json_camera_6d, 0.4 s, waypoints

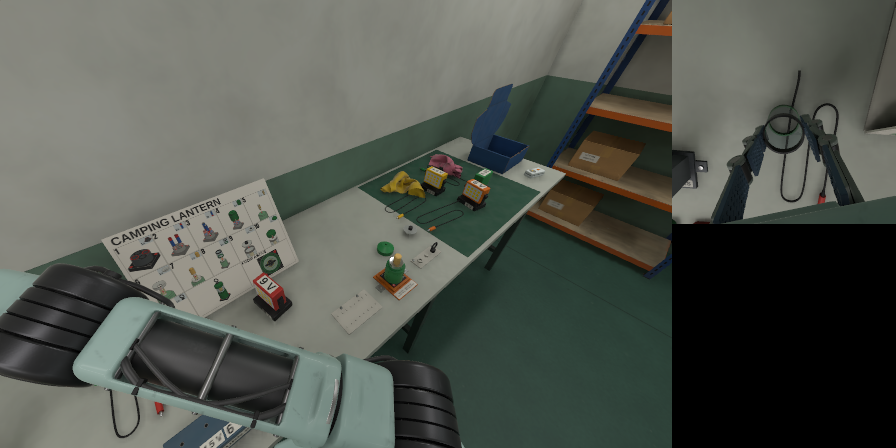R -563 325 593, -1 74 67, 51 -57 64, 52. Base. Camera 691, 0 -75 -66
{"arm": {"position": [-0.563, 0.325, 0.593], "rotation": [-0.860, -0.348, 0.373, 0.510, -0.573, 0.641], "gripper": 0.052}, "base": [0.000, 0.000, 0.000]}

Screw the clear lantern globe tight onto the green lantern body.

{"arm": {"position": [-0.478, 0.244, 0.537], "rotation": [-0.948, -0.223, 0.228, 0.318, -0.634, 0.705], "gripper": 0.046}, "base": [0.000, 0.000, 0.000]}
